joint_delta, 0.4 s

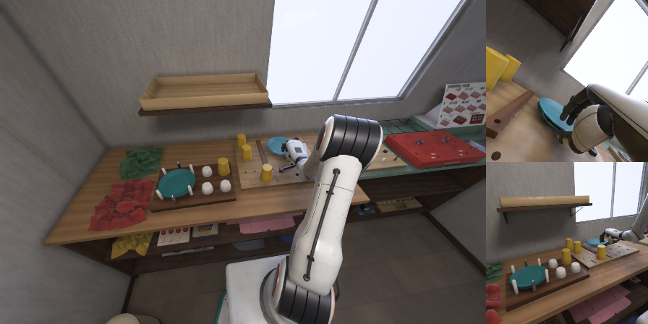R joints 29 34 117 -16 -57 30, 732 -225 919, 61 -5 -79, 79 -8 61, 21, tips 21 46 177, 33 88 178, 9 88 178, -14 57 94, -30 55 85. Torso joints 521. Base. Head -8 45. Camera 23 144 1590, 70 -10 -70, -14 -99 0

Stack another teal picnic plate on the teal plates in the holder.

R502512512517474492501t500500500m500500500r500500500l500500500 B500500500
